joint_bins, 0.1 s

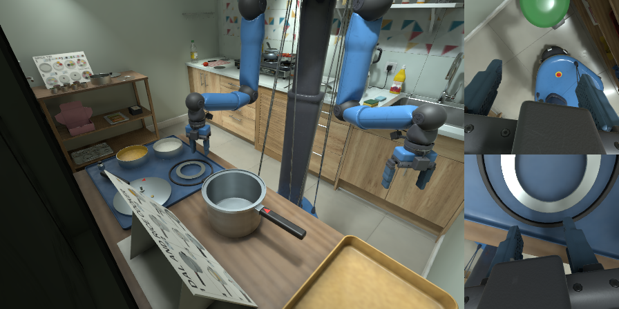R joints 13 -3 108 0 -105 -25, 407 -292 83, 0 0 -100, 21 -98 0, 52. L joints 46 -4 118 0 -110 -20, 311 451 131, 5 5 -100, 44 -90 -2, 94. Torso joints 801. Base. Camera 1085 289 620, -72 -44 -54, -51 86 -2

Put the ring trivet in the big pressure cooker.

128 128 128 128 128 128 141 128 128 128 128 128 128 255 128 139 124 129
